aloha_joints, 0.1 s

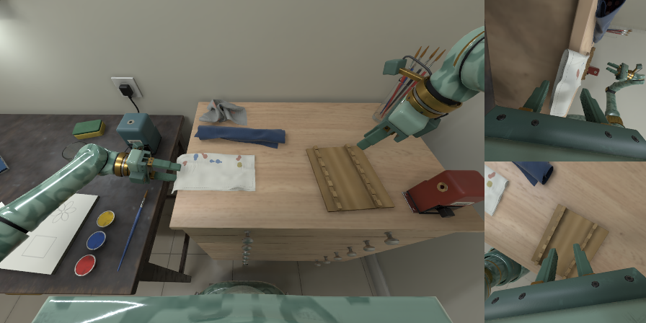R joints 85 71 -66 121 122 -103 36, 460 -297 963, 17 19 -97, 71 -71 -1, 30. L joints 31 51 -36 88 150 -81 19, 457 200 816, 0 -95 -31, -1 -31 95, 58. Torso joints 258. Base. Head 0 55. Camera 172 0 1282, 57 0 -82, 0 -100 0
[0.548, 0.882, -0.621, 1.529, 2.625, -1.411, 0.338, 0.53, 1.479, 1.242, -1.144, 2.105, 2.131, -1.802, 0.622, 0.27, 0.258, 0.000, 0.000, 0.000, 0.001, 0.958]

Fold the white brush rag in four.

[0.549, 0.872, -0.627, 1.546, 2.602, -1.387, 0.347, 0.53, 1.479, 1.242, -1.144, 2.105, 2.131, -1.802, 0.623, 0.27, 0.258, 0.000, 0.000, 0.000, 0.001, 0.958]
